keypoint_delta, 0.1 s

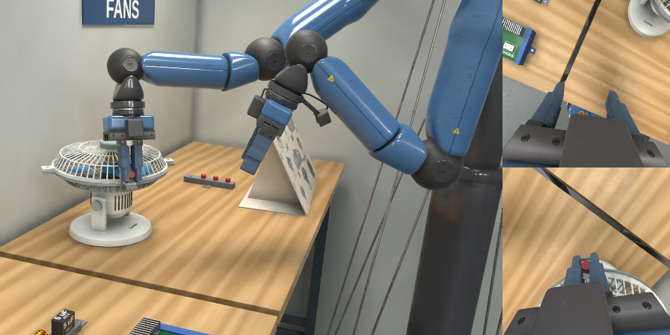R -221 344 1087, 11 97 -22, -87 -1 -50, 14. L 20 267 993, -37 93 0, 1 0 100, 66. Base. Camera 1376, 2 27 96, 100 -8 0

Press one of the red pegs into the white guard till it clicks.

R498513501491499493516500507 L496501500500501499500501499 B500500500
